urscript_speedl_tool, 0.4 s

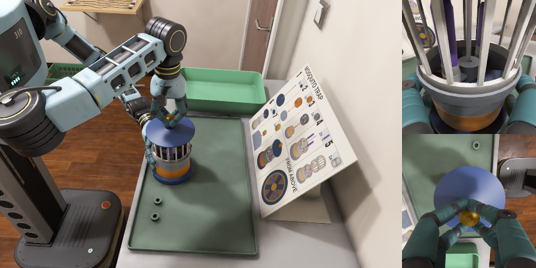R -65 456 548, 0 100 0, -100 0 7, 0, tips 19 -7 130, 19 4 129, -19 11 131, -19 -7 130. L -71 613 555, 55 20 -81, -83 0 -56, 106, tips 19 61 131, 19 -61 131, -19 -60 132, -19 59 132. Base. Camera 673, 3 68 73, 100 -4 0

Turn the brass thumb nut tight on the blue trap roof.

speedl(in_tool([-0.001, 0.002, 0.000, -0.01, 0.01, 0.01]), a=5) # right
rq_move(255) # right
set_thumb([0.000, 0.000, 0.000]) # right
set_index([0.000, 0.000, 0.000]) # right
set_middle([0.000, 0.000, 0.000]) # right
set_ring([0.000, 0.000, 0.000]) # right
speedl(in_tool([0.000, 0.000, 0.000, 0.00, 0.00, 0.00]), a=5) # left
rq_move(47) # left
set_thumb([0.000, 0.000, 0.000]) # left
set_index([0.000, 0.000, 0.000]) # left
set_middle([0.000, 0.000, 0.000]) # left
set_ring([0.000, 0.000, 0.000]) # left
set_base([0.000, 0.000, 0.000])
